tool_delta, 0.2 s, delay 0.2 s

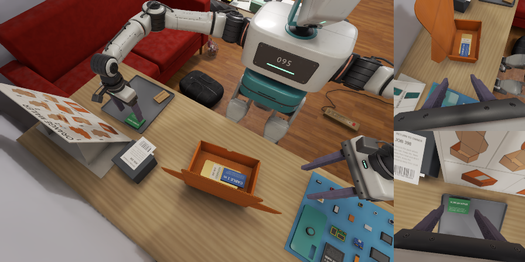R -284 667 448, 0 100 0, -85 0 53, 94. L 313 523 124, -36 93 2, 8 1 100, 69. Base. Camera 735, 0 88 48, 100 0 0

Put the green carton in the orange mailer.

R502498533500500500500 L500500500 B500500500
